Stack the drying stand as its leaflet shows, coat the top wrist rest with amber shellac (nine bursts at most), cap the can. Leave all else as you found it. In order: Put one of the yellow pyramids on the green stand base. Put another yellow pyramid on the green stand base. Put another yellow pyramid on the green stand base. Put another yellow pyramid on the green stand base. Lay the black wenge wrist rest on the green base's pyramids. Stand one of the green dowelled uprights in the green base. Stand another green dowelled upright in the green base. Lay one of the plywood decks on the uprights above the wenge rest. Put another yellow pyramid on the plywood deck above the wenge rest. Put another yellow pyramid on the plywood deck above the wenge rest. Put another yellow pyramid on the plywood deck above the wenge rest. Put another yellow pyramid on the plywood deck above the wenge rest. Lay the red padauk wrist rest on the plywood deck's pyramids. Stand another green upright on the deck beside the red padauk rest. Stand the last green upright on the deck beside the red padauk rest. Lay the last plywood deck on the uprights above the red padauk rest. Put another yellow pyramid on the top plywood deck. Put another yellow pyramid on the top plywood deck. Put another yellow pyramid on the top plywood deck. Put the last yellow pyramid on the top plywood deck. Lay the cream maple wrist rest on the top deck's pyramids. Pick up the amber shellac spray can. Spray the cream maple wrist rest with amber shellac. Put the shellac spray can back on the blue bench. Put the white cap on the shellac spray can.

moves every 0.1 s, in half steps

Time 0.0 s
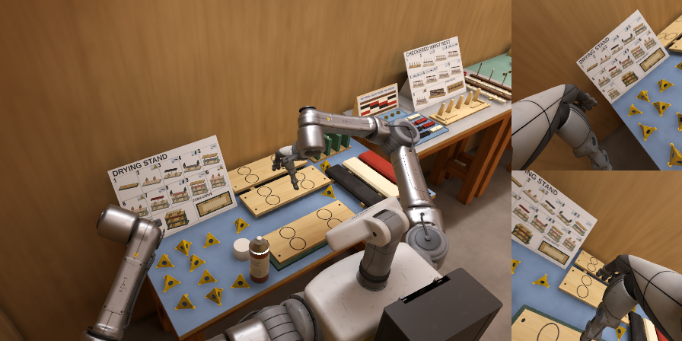C538 R524708506500600500455500589104t509490633i525612635m507613635r489613631e616674513 L412708429500600500545500411103t509510633i525388635m506387635r489387631e420704331

R503498500 L501498499
R503494500 L503494500
R501482499e499486501 L504482499e500482500
R503466497e499470501 L504466499e500466500
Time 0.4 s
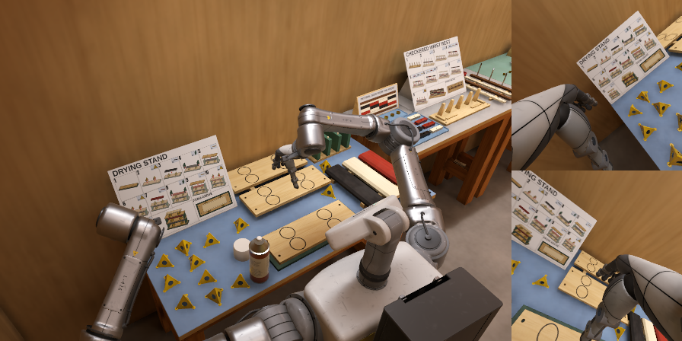C538 R524705506500600500455500589104t509490633i525612635m507613635r489613631e616673513 L412706429500600500545500411103t509510633i525388635m506387635r489387631e420703331

R503452497e499456501 L503450497e500452500
R504444499e499452499 L503442497e500444503
R503448500e499454499 L501446499e500448503
R503454500e497460500 L503454500e499454501
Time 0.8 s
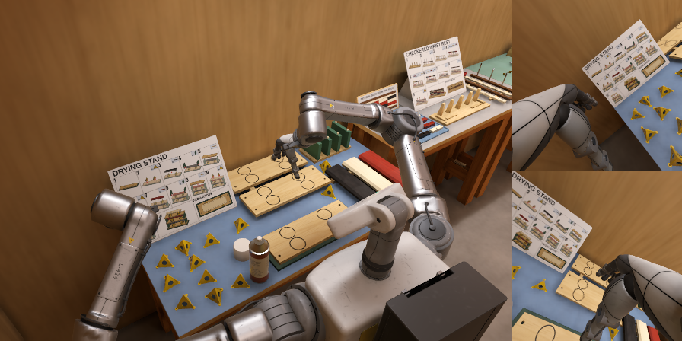C538 R524695506500600500455500589104t509490633i525612635m507613635r489613631e616663512 L412695429500600500545500411103t509510633i525388635m506387635r489387631e420693331

R501456499e499460501 L503456500e499456501
R501458499e499460501 L503456500e500456500
R504458499e499460501 L503456497e500458500
R504454499e499458501 L503454497e500454500
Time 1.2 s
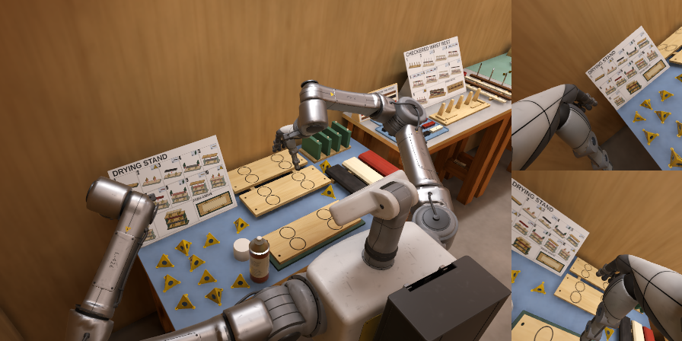C538 R524686506500600500455500589104t509490633i525612635m507613635r489613631e616654512 L412687429500600500545500411103t509510633i525388635m506387635r489387631e420684331

R504456499e499458501 L504454499e500454500
R501466499e499464501 L503466500e500462500
Re499480501 L501482499e500480500
hold
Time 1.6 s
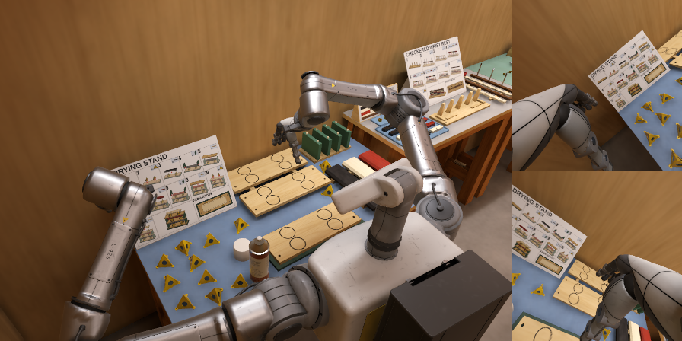C538 R524681506500600500455500589104t509490633i525612635m507613635r489613631e616646513 L412681429500600500545500411103t509510633i525388635m506387635r489387631e420677331

hold
R504496499 L504496499
hold
hold
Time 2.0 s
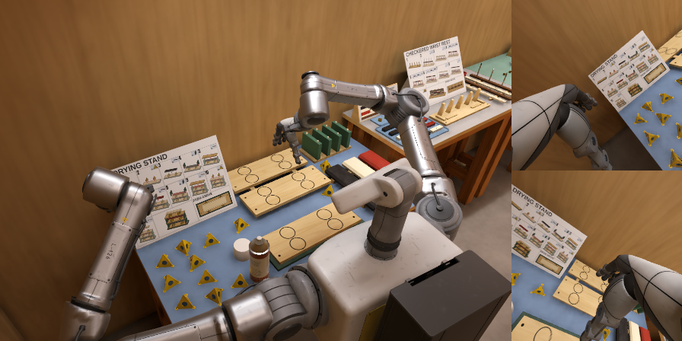C538 R524681506500600500455500589104t509490633i525612635m507613635r489613631e616646512 L412681429500600500545500411103t509510633i525388635m506387635r489387631e420677331

L503496500
L501496507501502504500
L500494514504506507500
L498490524508510511500
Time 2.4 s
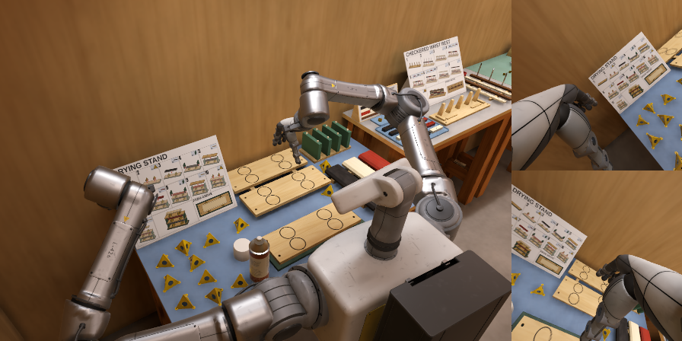C538 R524681506500600500455500589104t509490633i525612635m507613635r489613631e616646513 L412681431497600502542503409103t509510633i525388635m506387635r489387631e420676331

L497488534510512516500e499484504
L497486542513516521500e501472501
L497482548514520526500
L497480554515524530500e499480510
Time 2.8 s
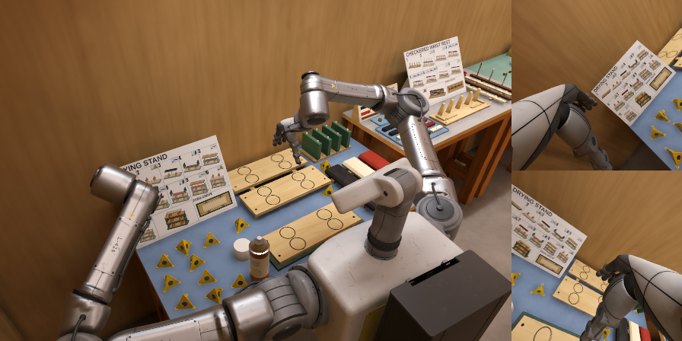C538 R524681506500600500455500589104t509490633i525612635m507613635r489613631e616646513 L410678441482598511530516406103t509510633i525388635m506387635r489387631e420672332

L498474561518528535500e500474506
L502472565520532543500e501470507
L508470565519536548500e501472504
L515470564519542551500e503472506
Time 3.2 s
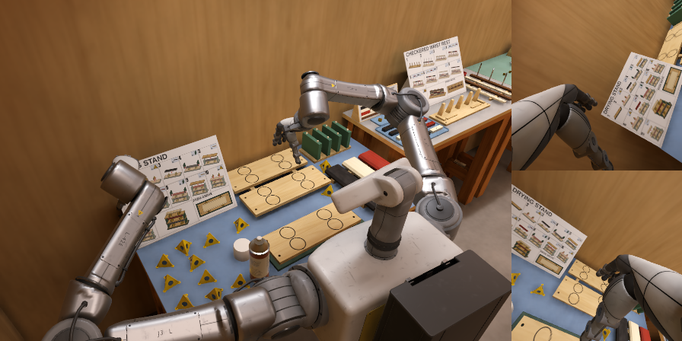C538 R524680506500600500455500589104t509490633i525612635m507613635r489613631e616646513 L409672455459586529500532405103t509510633i525388635m506387635r489387631e420665333

L524470561519546554500e506466503
L534472557518552558500e507464501
L546476550518556564500e510462496
L558482539515560567500e511464494
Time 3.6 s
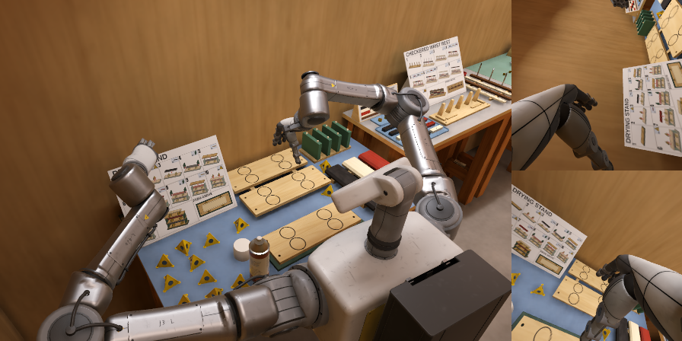C538 R524681506500600500455500589104t509490633i525612635m507613635r489613631e616646513 L416666468443560556453532418103t509510633i525388635m506387635r489387631e422656333

L568494526514564568500e513466493
L578502510512570572500e517462489
L582514492509574581500
L578520471508574593500
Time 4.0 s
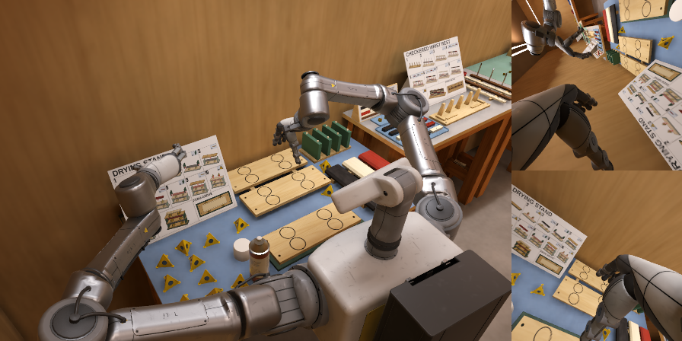C538 R524681506500600500455500589104t509490633i525612635m507613635r489613631e616646513 L431665471454525585411497454103t509510633i525388635m506387635r489387631e426648330

L564524457508570605500e526462475
L544522451508562613500e524470473
L529522452509556617500e520480478
L520524458508556619500e514488483
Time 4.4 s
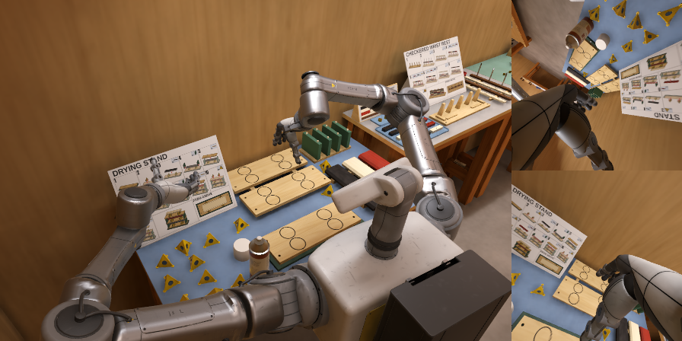C538 R524680506500600500455500589104t509490633i525612635m507613635r489613631e616646513 L441668463488494599430430487103t509510633i525388635m506387635r489387631e431641325

L524520462509560620500e509498489
L530526462508566619500e503504492
R503498500 L537534461505574619500e496512496
L540544458502580619500e490516504
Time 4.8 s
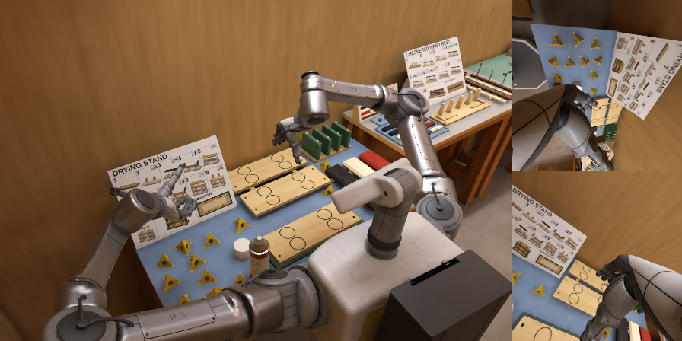C538 R524680506500600500455500589104t509490633i525612635m507613635r489613631e616646513 L449675455541500591504400498103t509510633i525388635m506387635r489387631e433641322

L530552456498582615500e486518508
L513556456491582607500e483518514
L492556458485576602500e483514520
L472550460482568596500e483512520
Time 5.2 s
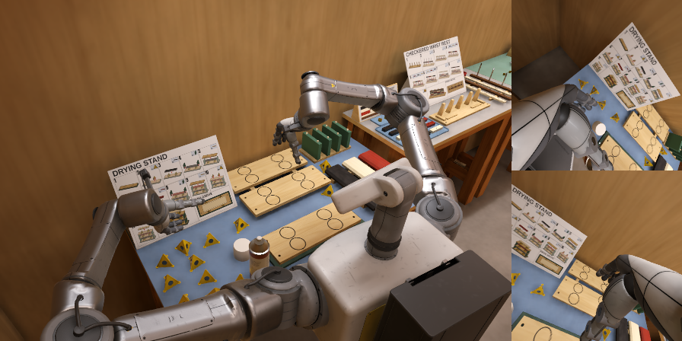C538 R524681506500600500455500589104t509490633i525612635m507613635r489613631e616646513 L450689444566547558567428482103t509510633i525388635m506387635r489387631e431644323

L455540463480562590500e484508518
L444532466477554585500e486506520
L435522468474546576500e487504521
L434510473475538569500e489502520
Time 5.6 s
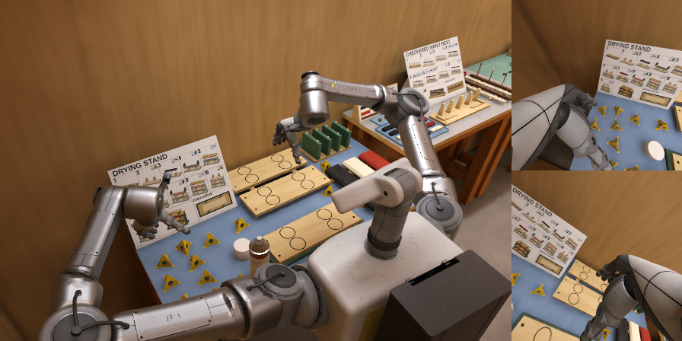C538 R524681506500600500455500589104t509490633i525612635m507613635r489613631e616646513 L437697436543586526586469461103t509510633i525388635m506387635r489387631e429645325

L435500477476532561500
L439492478477526554500
L446490480478520547500
L455486486481514538500
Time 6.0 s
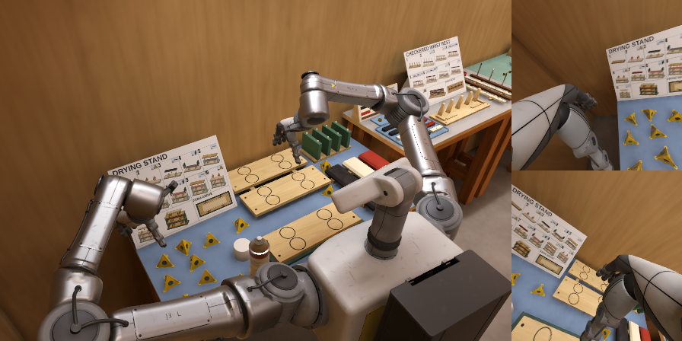C538 R524680506500600500455500589104t509490633i525612635m507613635r489613631e616646513 L423696431513599507585493449103t509510633i525388635m506387635r489387631e428645327

L465486490486510528500
L476488493490508521500
L486492494493504513500
L496494496496502507500
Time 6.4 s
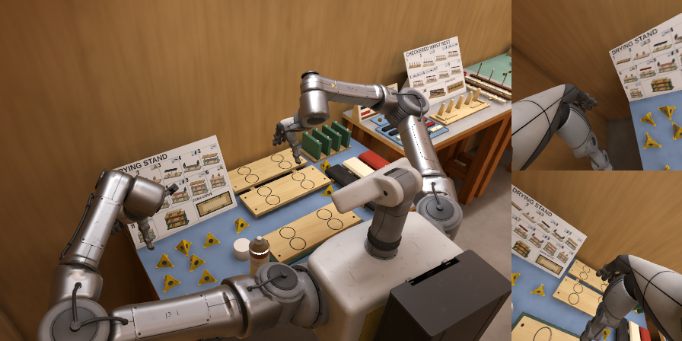C538 R524680506500600500455500589104t509490633i525612635m507613635r489613631e616646513 L418695430501600500584499445103t509510633i525388635m506387635r489387631e428645328

hold
hold
hold
hold
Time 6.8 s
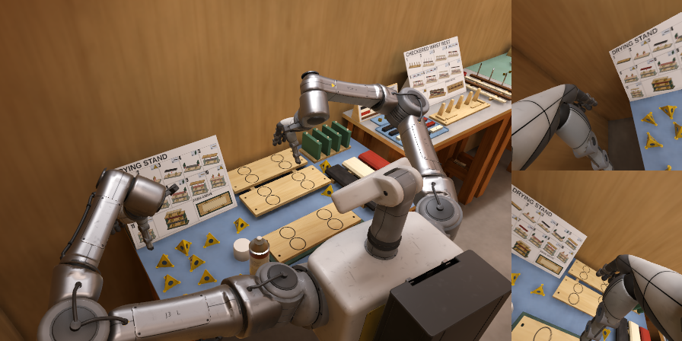C538 R524680506500600500455500589104t509490633i525612635m507613635r489613631e616646513 L418695430500600500583500445103t509510633i525388635m506387635r489387631e428644328

hold
L506496500
hold
L504496499
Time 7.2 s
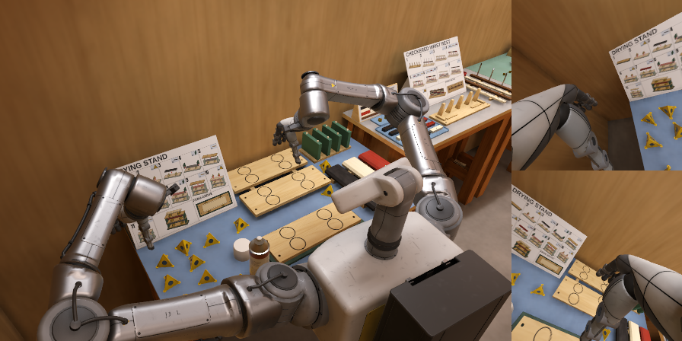C538 R524680506500600500455500589104t509490633i525612635m507613635r489613631e616646513 L418694430500600500583500445103t509510633i525388635m506387635r489387631e428644329

hold
hold
B500498501
B501490507
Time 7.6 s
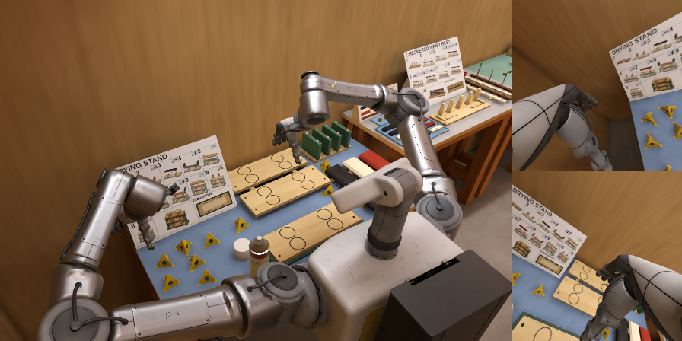C538 R524680506500600500455500589104t509490633i525612635m507613635r489613631e616646513 L418694429500600500583500445103t509510633i525388635m506387635r489387631e428644328

B503477517
B504464527
B506452534
B507443540
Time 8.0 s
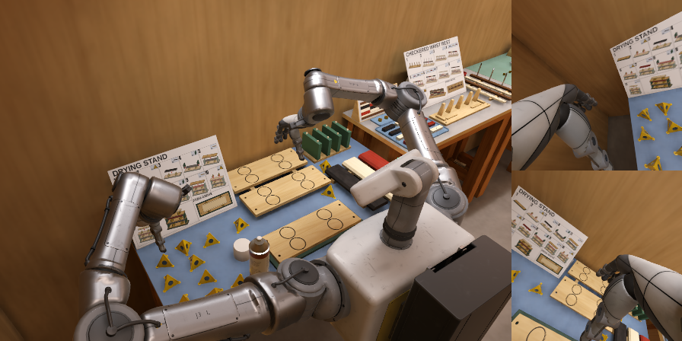C538 R527680511500600500448500585104t509490633i525612635m507613635r489613631e619646523 L428694426500600500588500452103t509510633i525388635m506387635r489387631e442644327

B508437545
B509436548
B509437547
B508441543
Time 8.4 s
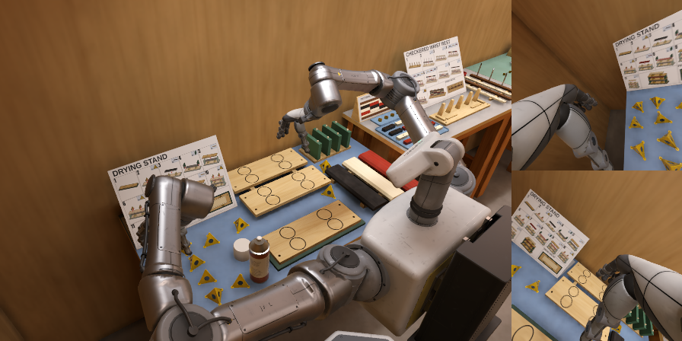C538 R531681520500600500437500578104t509490633i525612635m507613635r489613631e619646543 L443694422500600500593500464103t509510633i525388635m506387635r489387631e471644325

B507448538
B505457531
B503470522
B502484512
